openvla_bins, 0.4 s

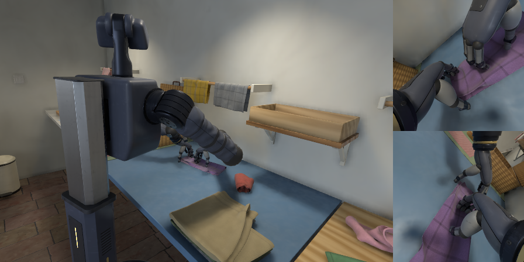R 30 195 1298, -5 96 29, -80 -21 56, 52, tips 15 13 124, 21 80 125, 4 80 125, -13 80 122, -28 83 109. L -69 171 1367, -3 95 30, -70 19 -69, 87, tips 15 4 124, 21 -98 126, 4 -97 125, -12 -99 121, -27 -95 107. Base. Camera 556, 5 -96 -27

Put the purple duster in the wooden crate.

128 128 128 128 128 128 140 128 128 128 128 128 128 128 128 128 128 128 128 128 128 128 131 127 131 128 128 128 231 128 128 128 128 128 128 128 128 128 128 128 128 128 128 128 128 128 128
